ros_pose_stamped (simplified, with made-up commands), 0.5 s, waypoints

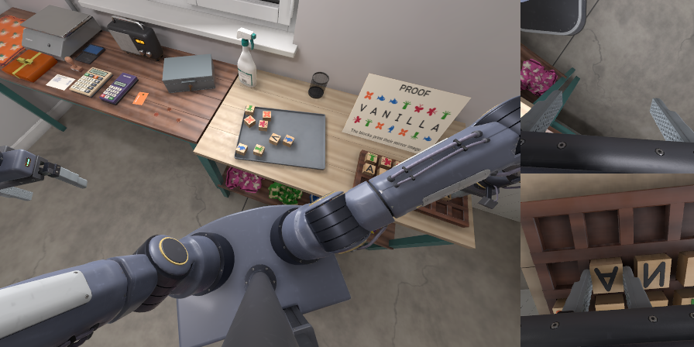R 72 -733 39, 0 0 -100, 59 81 0, 36. L 289 411 295, 0 0 -100, 0 100 0, 110. Base. Head -14 66. Camera 28 -16 709, 40 -10 -91, -25 -97 0
right_pose: {position: {x: 0.0717, y: -0.7325, z: 0.0393}, orientation: {x: -0.310, y: -0.951, z: -0.001, w: 0.001}}
right_gripper: {position: 0.0361}
left_pose: {position: {x: 0.2886, y: 0.4109, z: 0.2948}, orientation: {x: 0.000, y: -1.000, z: 0.001, w: 0.001}}
left_gripper: {position: 0.1100}
base: {forward: 0.0000, left: 0.0000, turn_left: 0.000}
head: {pan: -0.251, tilt: 1.150}

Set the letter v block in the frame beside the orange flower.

right_pose: {position: {x: 0.0715, y: -0.7322, z: 0.0477}, orientation: {x: -0.309, y: -0.951, z: -0.001, w: 0.000}}
right_gripper: {position: 0.0511}
left_pose: {position: {x: 0.2885, y: 0.4109, z: 0.2949}, orientation: {x: 0.000, y: -1.000, z: 0.001, w: 0.000}}
